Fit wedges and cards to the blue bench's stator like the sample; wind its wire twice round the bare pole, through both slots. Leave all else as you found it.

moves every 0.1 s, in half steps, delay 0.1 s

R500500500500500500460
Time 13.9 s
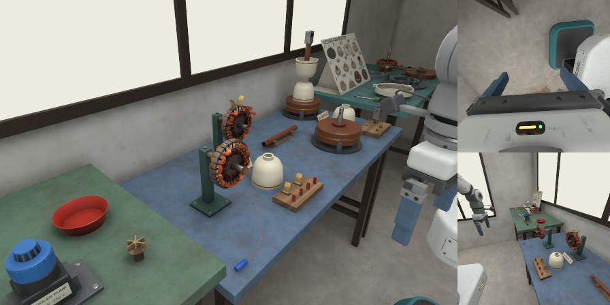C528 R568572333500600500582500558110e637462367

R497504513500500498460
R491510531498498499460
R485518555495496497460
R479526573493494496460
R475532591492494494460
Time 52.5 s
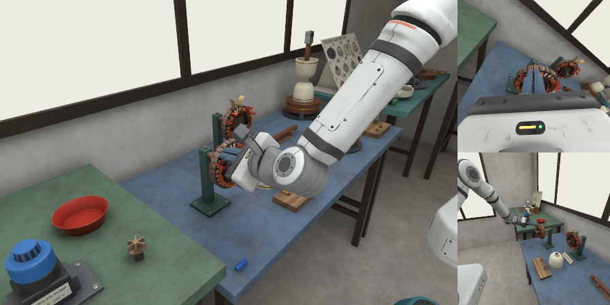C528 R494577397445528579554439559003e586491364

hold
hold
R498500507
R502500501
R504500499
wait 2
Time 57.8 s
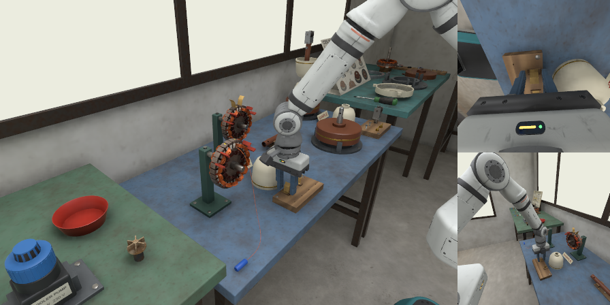C528 R538625429507599508426500567033e588493405

R500498500500500500496
R500500500
R500500500500500500496
hold
R500500500500500500496
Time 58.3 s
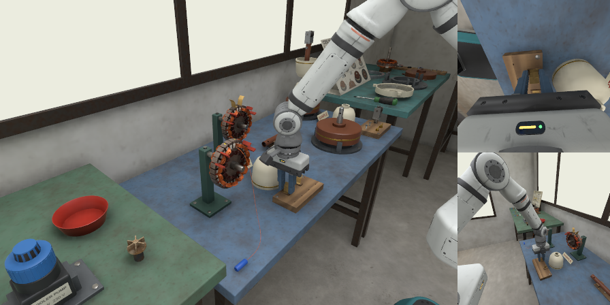C528 R538625429507599508426500567022e588493405

hold
R500500500500500500496
hold
R500500500500500500496
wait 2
R500482500500506500500
R500460500500514500500
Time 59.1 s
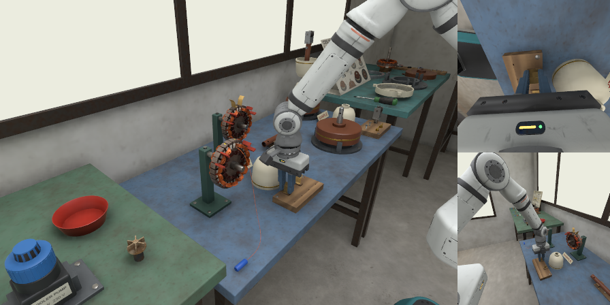C528 R538625429507599508426500567018e588493404

R498434499499538502500
R497422497497564505500
R490414494497584505500
R486410491497590505500
R480408486497592505500
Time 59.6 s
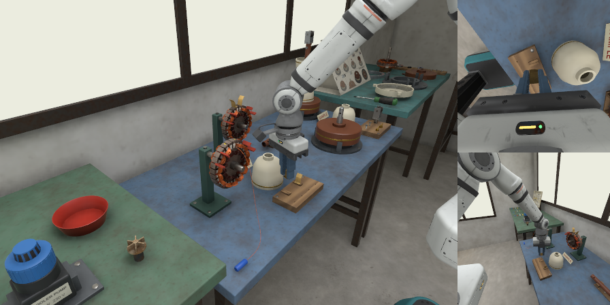C528 R537607428507600503465500594018e597484402

R478410485499592506500
R477410483501592506500
R475410481501592506500
R471412480501594506500
R466416479501594506500
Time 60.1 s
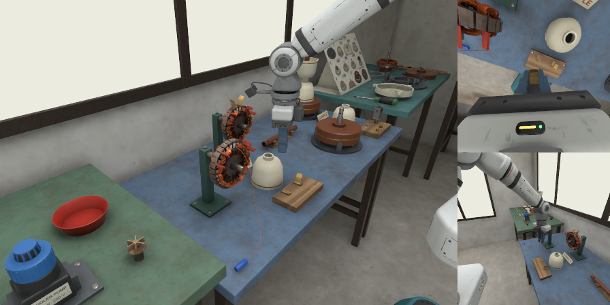C528 R531585424502600500542499591018e605476397

R457422475503592503500
R447428470503592503500
R436442466503594503500
R427456462505594503500
R422470459504592501500
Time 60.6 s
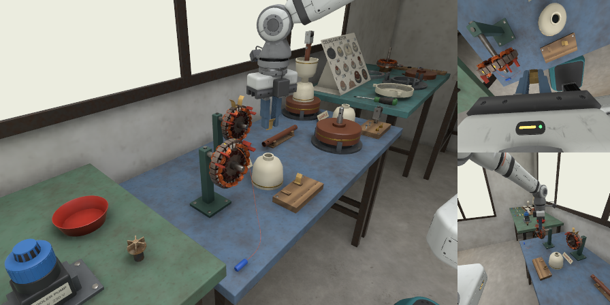C528 R519567417499600502595500532018e602477393

R417482456506592501500
R416490459506594501500
R418496460506592501500
R432508465504584499500
R449522475504570499500
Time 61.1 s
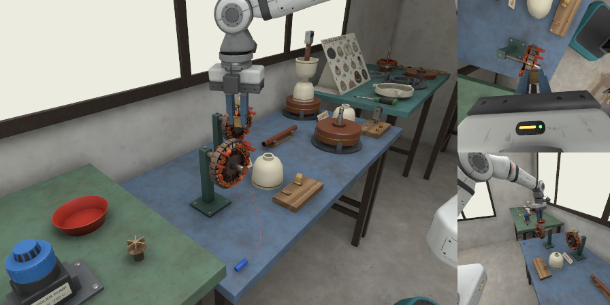C528 R499563406503600507589500455018e586491389

R472530488502546500500
R492530500
R501518504500506502500
hold
hold
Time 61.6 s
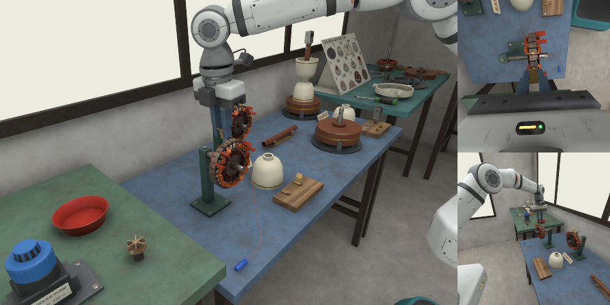C528 R494569404506600507574501432018e582496389

R502500500
hold
R500500500
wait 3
R504504501
R507510502
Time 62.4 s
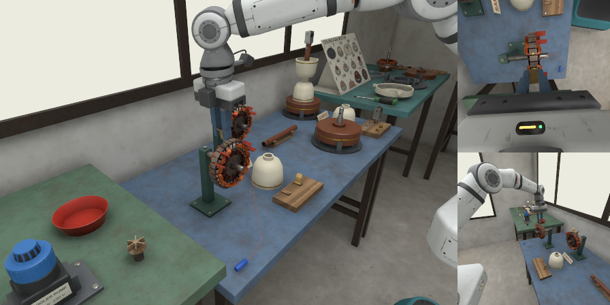C528 R494569404505600507574501433018e582496389

R507512504
R503510503
R500508502
R500508500
R502506500
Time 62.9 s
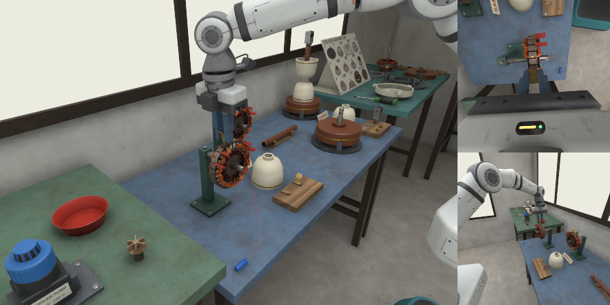C528 R495572405505600507574501433018e582496389

R502506501
hold
hold
hold
R500504500
R502506501
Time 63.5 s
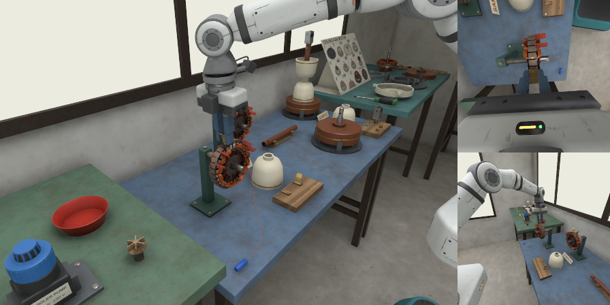C528 R495573405505600507574501433018e582496389

R502508501
R502510501
hold
R502510501500500498500
hold
hold
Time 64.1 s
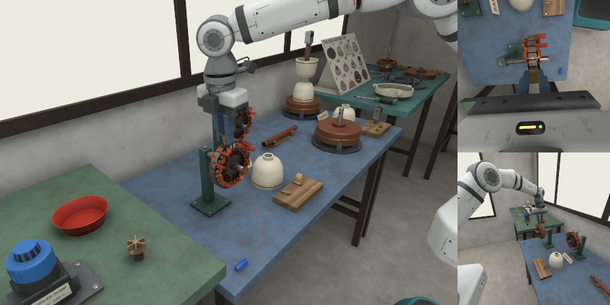C528 R495573405505600507574501433018e582495389

R500504500
R500500500
R500498500
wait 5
R500496500
hold
hold
R500496500500500500515
hold
